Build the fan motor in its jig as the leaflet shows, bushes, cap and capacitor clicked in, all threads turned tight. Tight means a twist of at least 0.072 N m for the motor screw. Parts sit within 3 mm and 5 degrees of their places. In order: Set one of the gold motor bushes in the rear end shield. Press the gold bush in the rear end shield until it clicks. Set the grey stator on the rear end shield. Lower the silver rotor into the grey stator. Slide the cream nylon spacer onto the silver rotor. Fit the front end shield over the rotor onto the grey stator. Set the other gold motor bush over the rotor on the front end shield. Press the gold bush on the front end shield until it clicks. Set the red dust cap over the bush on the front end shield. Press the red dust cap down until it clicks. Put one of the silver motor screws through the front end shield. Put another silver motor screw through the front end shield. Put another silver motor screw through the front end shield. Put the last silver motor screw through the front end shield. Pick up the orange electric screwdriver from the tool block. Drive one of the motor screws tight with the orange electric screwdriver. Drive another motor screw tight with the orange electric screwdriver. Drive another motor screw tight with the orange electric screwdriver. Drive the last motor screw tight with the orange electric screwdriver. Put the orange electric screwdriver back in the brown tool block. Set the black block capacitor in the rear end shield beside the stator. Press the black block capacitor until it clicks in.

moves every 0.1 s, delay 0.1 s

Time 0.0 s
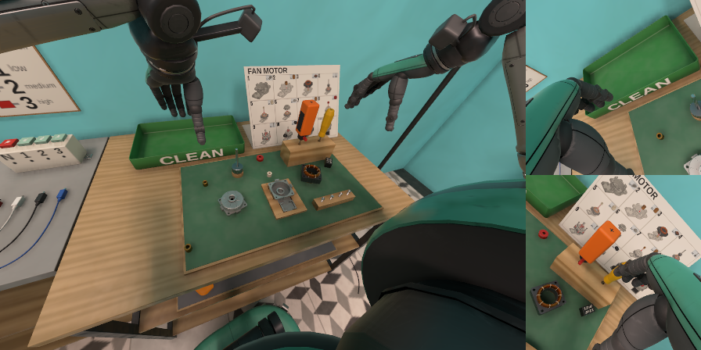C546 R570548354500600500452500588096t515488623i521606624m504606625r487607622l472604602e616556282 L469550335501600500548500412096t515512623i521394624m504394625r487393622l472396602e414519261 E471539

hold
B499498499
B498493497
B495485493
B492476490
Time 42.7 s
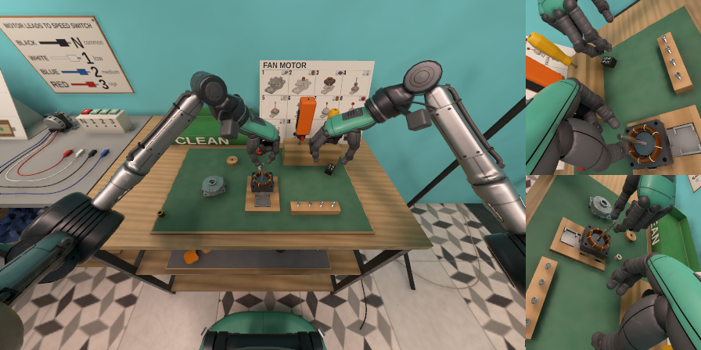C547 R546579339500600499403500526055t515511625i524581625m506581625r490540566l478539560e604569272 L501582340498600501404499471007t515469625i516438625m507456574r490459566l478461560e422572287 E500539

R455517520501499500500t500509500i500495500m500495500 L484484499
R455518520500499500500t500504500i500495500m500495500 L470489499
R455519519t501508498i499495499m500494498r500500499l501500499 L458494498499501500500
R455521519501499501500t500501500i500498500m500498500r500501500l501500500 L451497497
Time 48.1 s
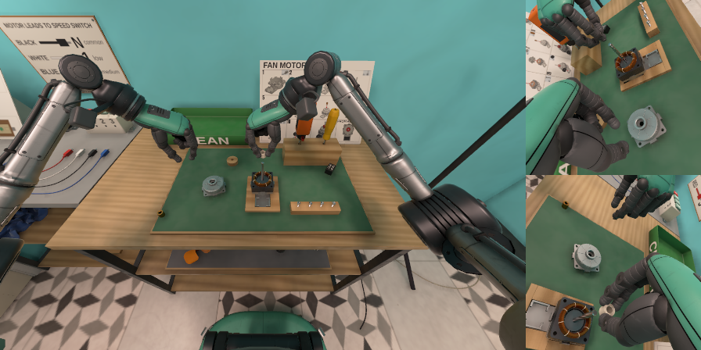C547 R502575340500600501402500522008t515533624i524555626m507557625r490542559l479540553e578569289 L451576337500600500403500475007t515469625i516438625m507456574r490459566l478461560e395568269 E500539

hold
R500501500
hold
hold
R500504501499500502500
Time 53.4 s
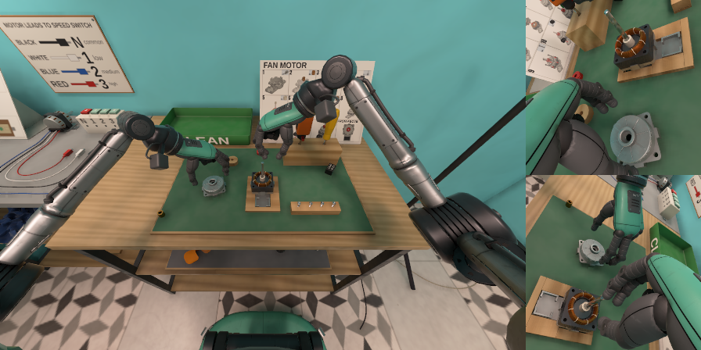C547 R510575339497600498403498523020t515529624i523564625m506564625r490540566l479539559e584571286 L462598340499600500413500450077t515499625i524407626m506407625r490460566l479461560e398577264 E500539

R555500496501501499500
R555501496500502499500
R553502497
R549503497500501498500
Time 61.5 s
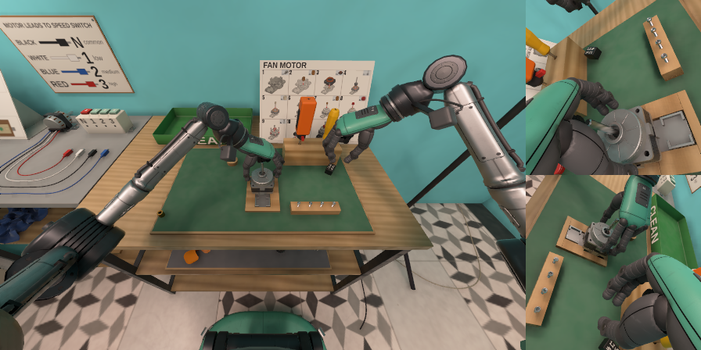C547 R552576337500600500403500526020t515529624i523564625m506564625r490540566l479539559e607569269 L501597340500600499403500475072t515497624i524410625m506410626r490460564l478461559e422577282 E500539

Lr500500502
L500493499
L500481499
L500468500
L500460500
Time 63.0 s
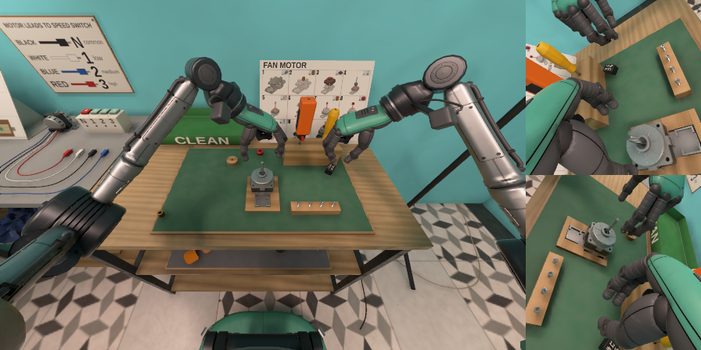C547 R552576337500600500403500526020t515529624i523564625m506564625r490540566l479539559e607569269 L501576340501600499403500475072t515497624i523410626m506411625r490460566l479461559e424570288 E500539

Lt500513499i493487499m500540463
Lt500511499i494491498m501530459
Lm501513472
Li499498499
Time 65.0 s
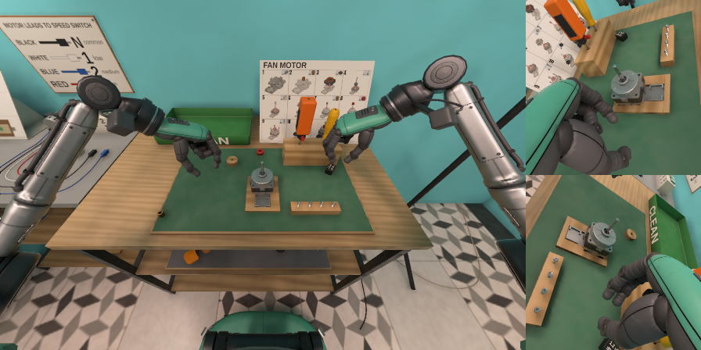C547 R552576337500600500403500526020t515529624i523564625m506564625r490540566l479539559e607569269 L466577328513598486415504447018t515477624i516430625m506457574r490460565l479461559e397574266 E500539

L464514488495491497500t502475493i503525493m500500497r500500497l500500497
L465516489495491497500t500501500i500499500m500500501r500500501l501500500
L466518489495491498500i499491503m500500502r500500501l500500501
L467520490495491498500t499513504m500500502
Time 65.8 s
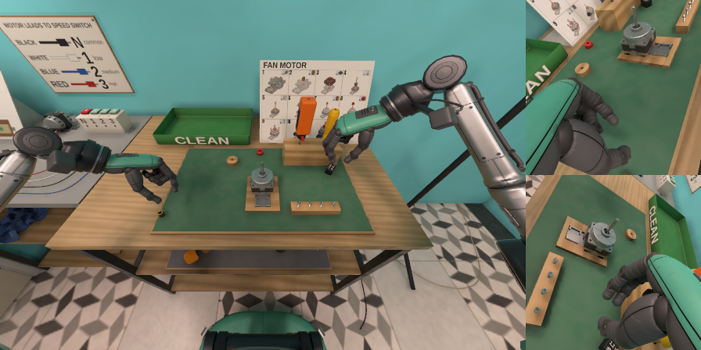C547 R552576337500600500403500526020t515529624i523564625m506564625r490540566l479539559e607569269 L439591319526594478432502427016t515475625i515432626m506457574r490460566l478461559e385574238 E500539

L480521494497493498500
L485516496497495499500
L489512497498496499500
L494507498
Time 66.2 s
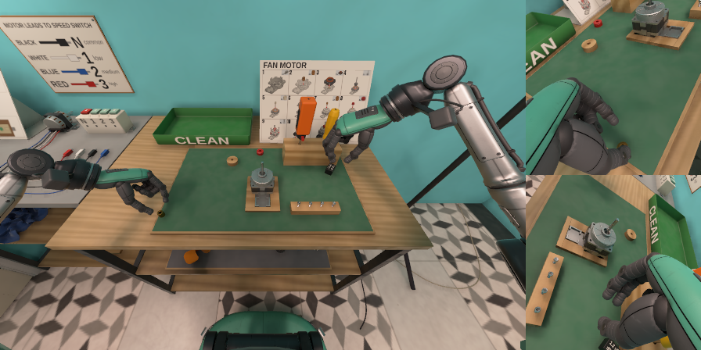C547 R552576337500600500403500526020t515529624i523564625m506564625r490540566l479539559e607569269 L430600316532592476440500420016t515475625i515432626m506457574r490460566l478461559e386576230 E500539

L498503499
hold
hold
L500506499499500500500
L500512498
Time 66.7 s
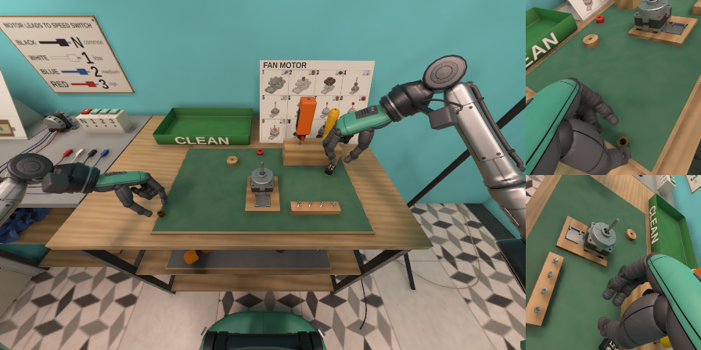C547 R552576337500600500403500526020t515529624i523564625m506564625r490540566l479539559e607569269 L429602316533592477441500419016t515475625i515432626m506457574r490460566l478461559e386576229 E500539

L500515498499500500500
L500513499
hold
L500503500
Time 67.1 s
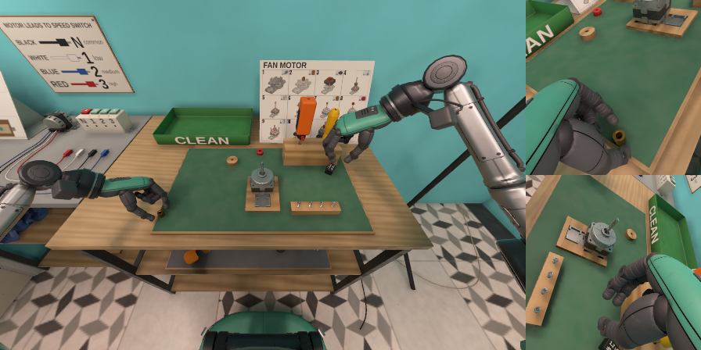C547 R552576337500600500403500526020t515529624i523564625m506564625r490540566l479539559e607569269 L429606315533591475441499419016t515475625i515432626m506457574r490460566l478461559e387577228 E500539

L500500500
Lt500492500i500506500
hold
Lt500493500i500506500
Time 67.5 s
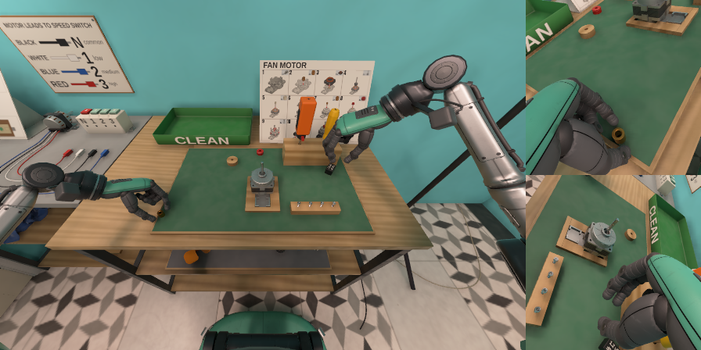C547 R552576337500600500403500526020t515529624i523564625m506564625r490540566l479539559e607569269 L429608315533591475441499419016t515475625i515432626m506457574r490460566l478461559e387578228 E500539

Lt500494500i500506500
Lt500494500i501506500
Lt500498499i500503499
Lt501494497i501507497m500500498r500500499l500500499
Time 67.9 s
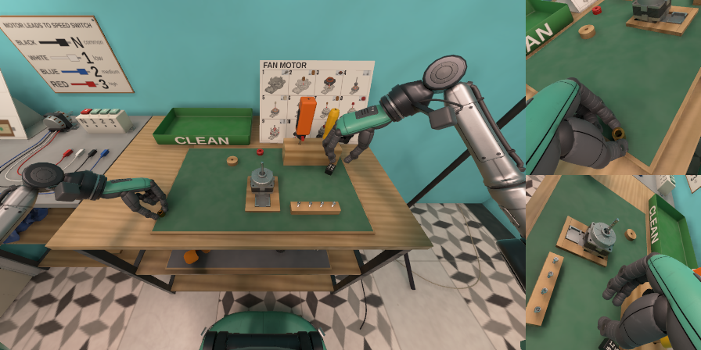C547 R552576337500600500403500526020t515529624i523564625m506564625r490540566l479539559e607569269 L429608315533591476441499419004t515467625i515439626m506457574r490460566l478461559e387578228 E500539

Lt501492497i501508497m500500497r500500497l501500497
Lt501491498m500500497
Lt501491498m500500497r500500497l501499497
Lm500500497r500500497
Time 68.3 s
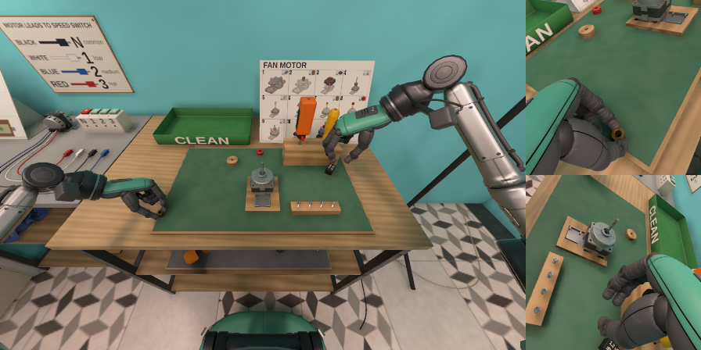C547 R552576337500600500403500526020t515529624i523564625m506564625r490540566l479539559e607569269 L429608315532591475441499419003t515466624i516440625m506456572r490460563l479461557e387578228 E500539

Lt501492498m500500497l500500498
Lm500500497r500500497l500500498
L500498499
L501490500m500500497r500499498l500499498
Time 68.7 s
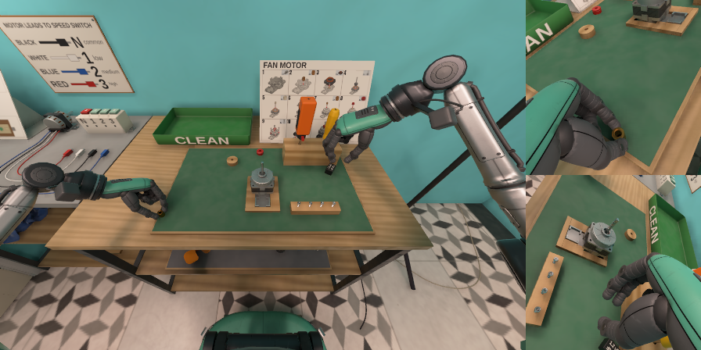C547 R552576337500600500403500526020t515529624i523564625m506564625r490540566l479539559e607569269 L429608315533591475441499419003t515466625i516440625m506456568r490460560l479460554e387578228 E500539

L503480501500501500500
L512472504500504500500
L522469507500506500500m500499498r499499499l500499499
L535469512500508500500
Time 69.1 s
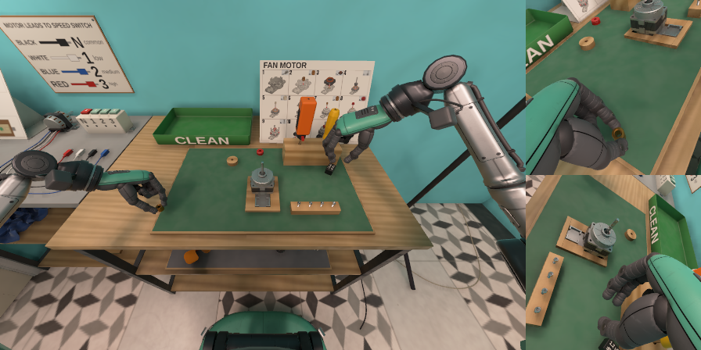C547 R552576337500600500403500526020t515529624i523564625m506564625r490540566l479539559e607569269 L432599316532591474438499421003t515466625i516440625m506456566r490459558l479459553e386576230 E500539

L544471515500508500500
L550474517500509500500
L552477518500509500500
L553479518500509500500
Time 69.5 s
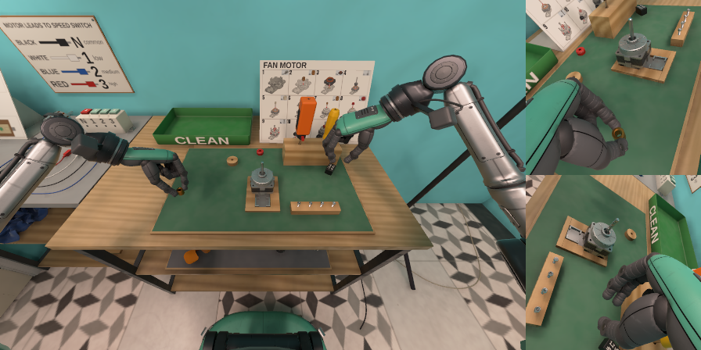C547 R552576337500600500403500526020t515529624i523564625m506564625r490540566l479539559e607569269 L450588322528591470429499429004t515466625i516440625m506455564r490458558l478458552e387574246 E500539

L553481519500509500500
L553482519501509500500
L554483519501509499500
L554484518501509499500
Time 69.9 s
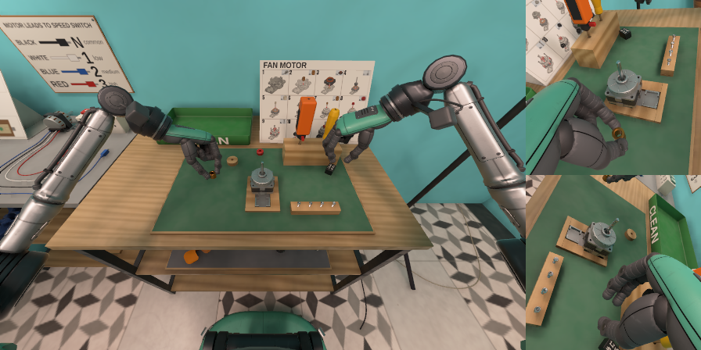C547 R552576337500600500403500526020t515529624i523564625m506564625r490540566l479539559e607569269 L471581330523591467420498439004t515466625i516440625m506455564r490458558l478458552e399575267 E500539

L554486518501509500500
L552488518501508500500
L548492517501507500500
L534500512500505500500
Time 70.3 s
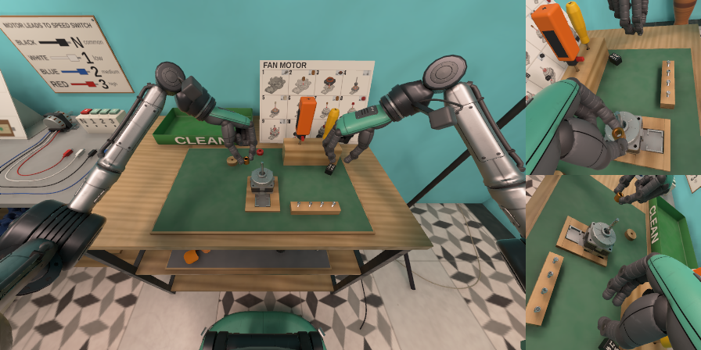C547 R552576337500600500403500526020t515529624i523564625m506564625r490540566l479539559e607569269 L490576336520591465414499449004t515466625i516440625m506455564r490458558l478458552e416572283 E500539

L520507507500503500500
L507508503501501499500
hold
hold
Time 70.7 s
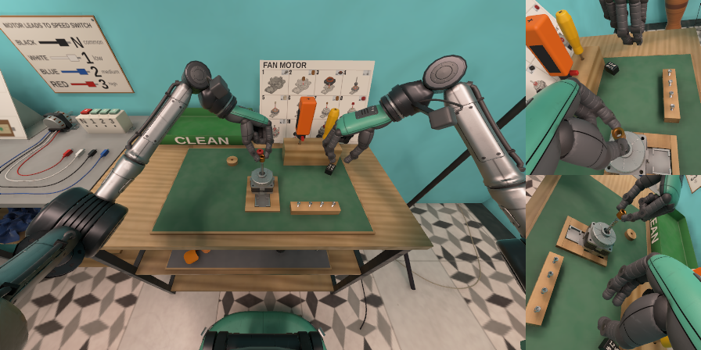C547 R552576337500600500403500526020t515529624i523564625m506564625r490540566l479539559e606569269 L500577340517591463411498454004t515466625i516440625m506455564r490458558l478458552e424570288 E500539

hold
hold
L500503500500500499500
L501506501499500498500
L500510501
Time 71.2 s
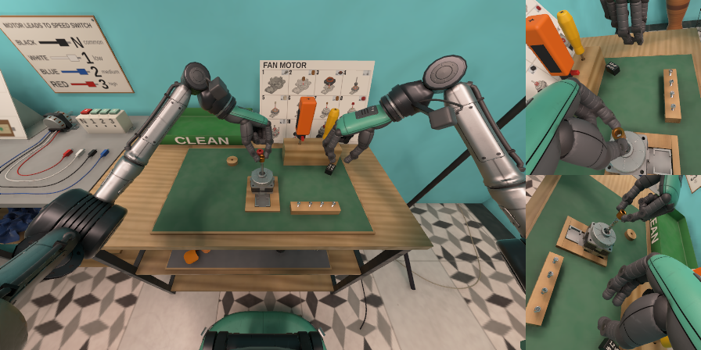C547 R552576337500600500403500526020t515529624i523564625m506564625r490540566l479539559e607569269 L500578340518591464411500454004t515466625i516440625m506455564r490458558l478458552e424571288 E500539

L500512500
L500518500
L500521500
L499522500
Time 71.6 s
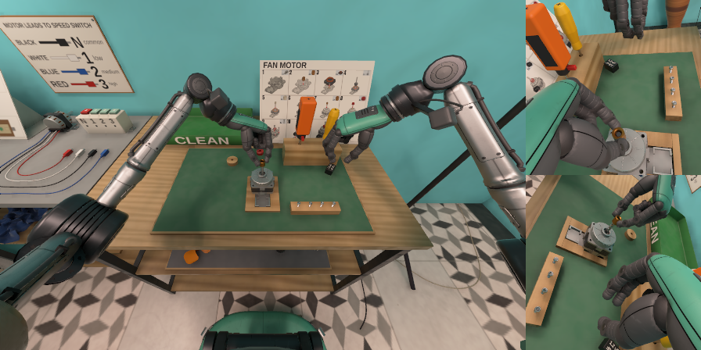C547 R552576337500600500403500526020t515529624i523564625m506564625r490540566l479539559e607569269 L500583340520591463411500454004t515466625i516440625m506455564r490458558l478458552e424573286 E500539

L499519500
L500515500
L500509500t501494498i501506498
L500504500t500498500i500502500
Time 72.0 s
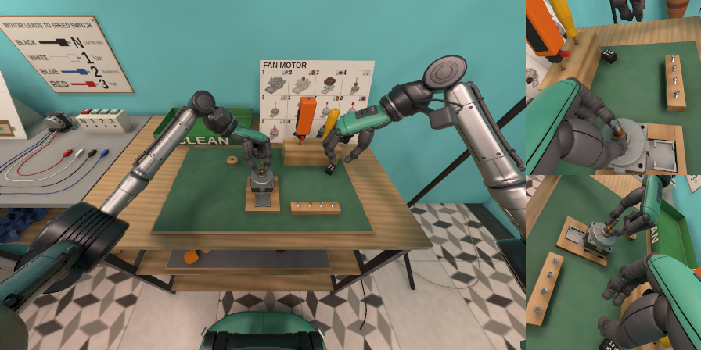C547 R552576337500600500403500526020t515529624i523564625m506564625r490540566l479539559e607569269 L500591340520591463411500454004t515466625i516440625m506455564r490458558l478458552e424576284 E500539

Lt500501500i500499500
Lt500501500i500498500
Lt500501500i500497500
Lt500502500i499497500
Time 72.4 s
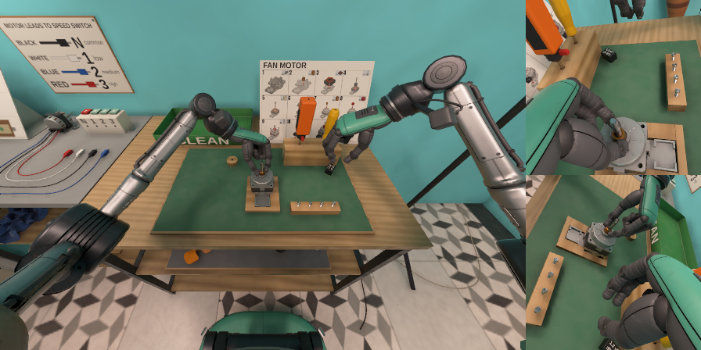C547 R552576337500600500403500526020t515529624i523564625m506564625r490540566l479539559e607569269 L500592340520591463411501454006t515468625i516440625m506455564r490458558l478458552e424576284 E500539

Lt500506499i499494500m500500502r500500501l500501501
Lt499506499i499493500m500501505r500501504l500502504
Li499494500m500500504l500501503
Lt500501500i500499500m500501506r500500504l500500503
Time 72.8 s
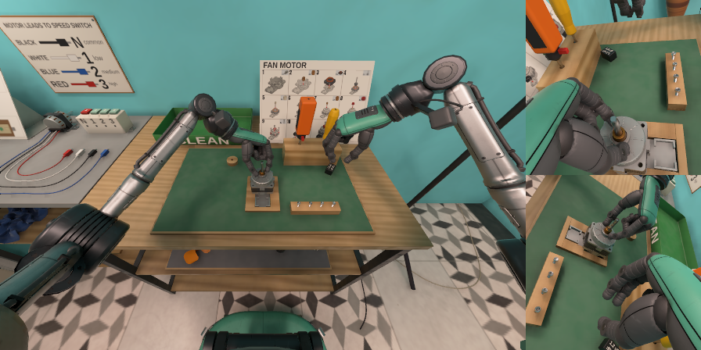C547 R552576337500600500403500526020t515529624i523564625m506564625r490540566l479539559e607569269 L500592340520591463411500454013t515473624i515434625m506455566r490459559l478460553e424576284 E500539

Lt500499500m500501505r500499503l500500503
Li500502500r500500502l501500502
Lm500500502r500500502l501500502
Lm500500502
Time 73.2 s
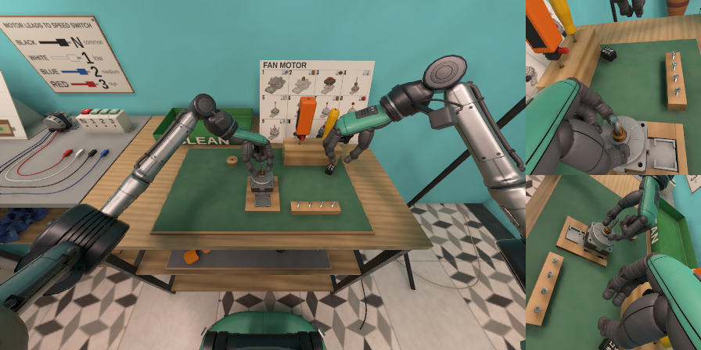C547 R552576337500600500403500526020t515529624i523564625m506564625r490540566l479539559e607569269 L500592340520591463411500454013t515473624i515433625m507457573r490459564l478460558e424576284 E500539

Li500501500r500500502
Lr500501501l500501501
L500496500
L501490500
L499488502501500501500
L496491507
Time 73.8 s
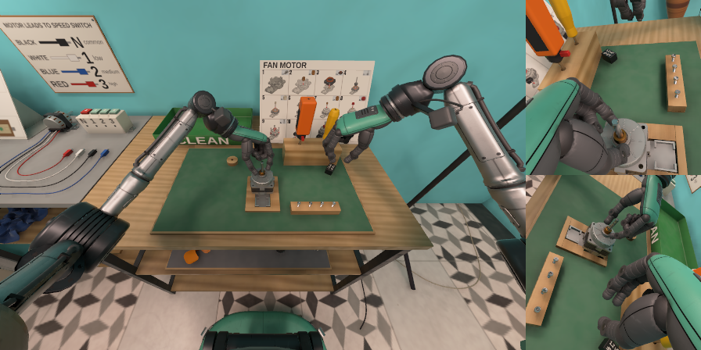C547 R552576337500600500403500526020t515529624i523564625m506564625r490540566l479539559e607569269 L500590340520591463411500454013t515473624i515433625m507457574r490460566l478461559e424576284 E500539

L495496508l501500500
hold
hold
L500499500
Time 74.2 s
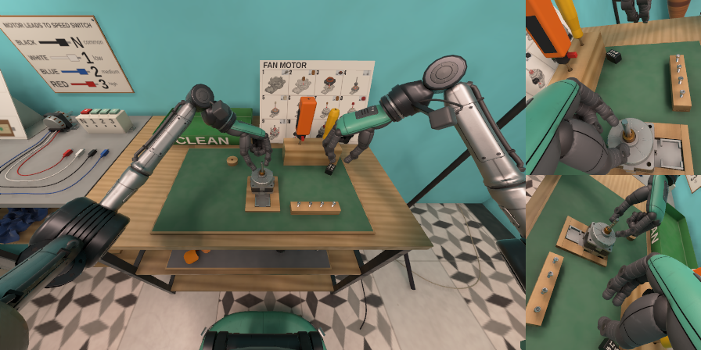C547 R552576337500600500403500526020t515529624i523564625m506564625r490540566l479539559e607569269 L499588343519591464411500454013t515473624i515433625m507457574r490460566l479461559e424574286 E500539

Lt500496500i500505500
hold
Lt500496500i500505500
Lt500497500i501505500
Lt500497500i501505500
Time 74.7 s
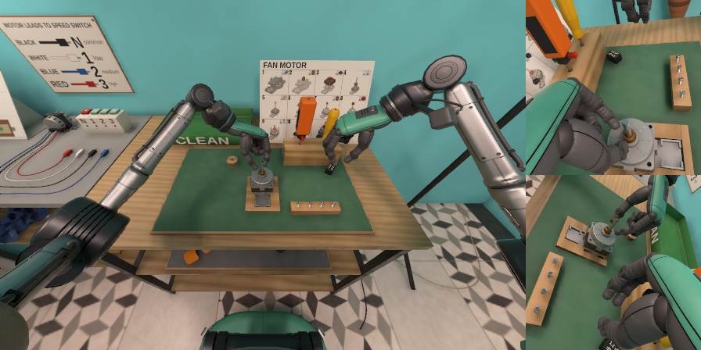C547 R552576337500600500403500526020t515529624i523564625m506564625r490540566l479539559e607569269 L499588343519591464411500454006t515469624i515439626m507457574r490460566l479461559e424574286 E500539

Lt500497500i501505500
Lt500497500i501505500
Lt499496500i500505500
Li500505499
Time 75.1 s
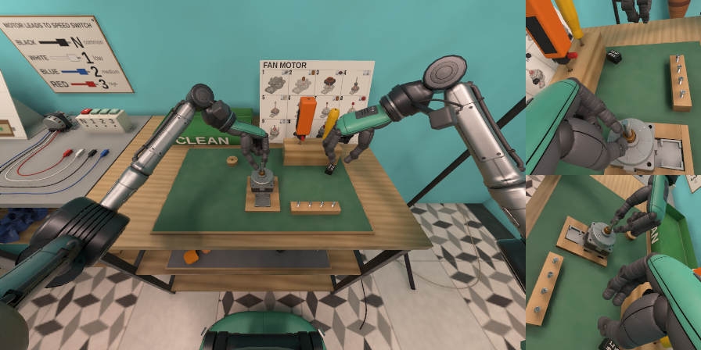C547 R552576337500600500403500526020t515529624i523564625m506564625r490540566l479539559e607569269 L499588343519591464411500454000t515465624i517445626m507457574r490460566l479461559e424574286 E500539

Lt500496500
Lt500496500i500502500
Lt500496500
Lt500495500
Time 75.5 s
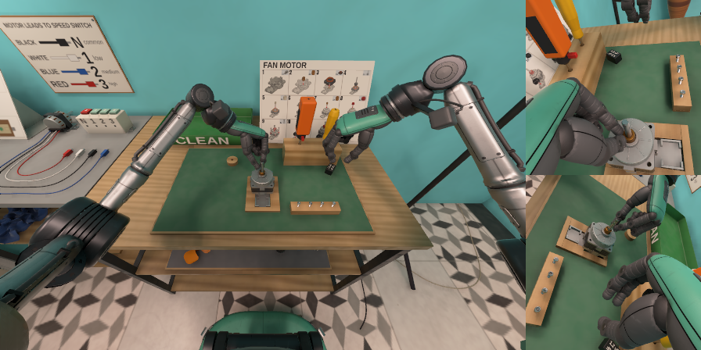C547 R552576337500600500403500526020t515529624i523564625m506564625r490540566l479539559e607569269 L499588343519591464411500454000t515461624i516448626m507457574r490460566l479461559e424574286 E500539

Lt501497499i501504499m500500499
Lt501492497i501509497m500500497r500500498l500500498
L500500500t501495498i501506498r500500497
L501503498m500500497l501500497
L502506496m500500497r500500497l501499498
